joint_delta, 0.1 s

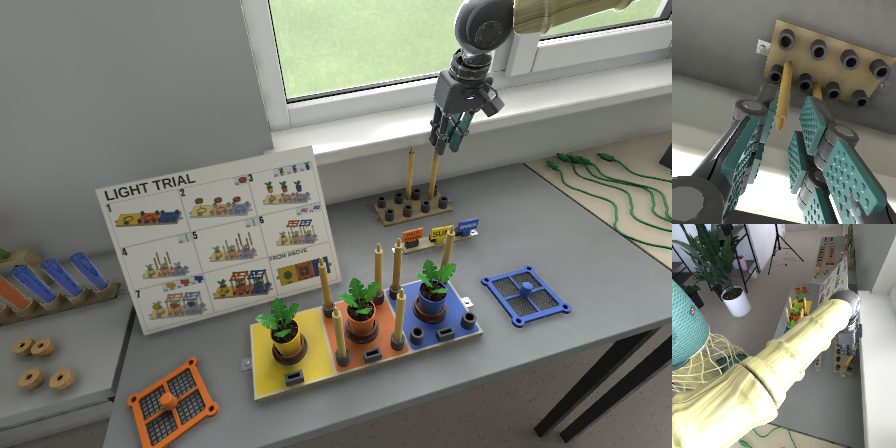R joints 114 49 57 95 -90 -69 70, 847 -349 182, 23 -11 -97, 43 90 0, 20. Torso joints 599. Base. Camera 491 210 517, 61 -44 -66, -64 -77 -8

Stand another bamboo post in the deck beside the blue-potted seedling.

R485498503493491508501500 B500500500
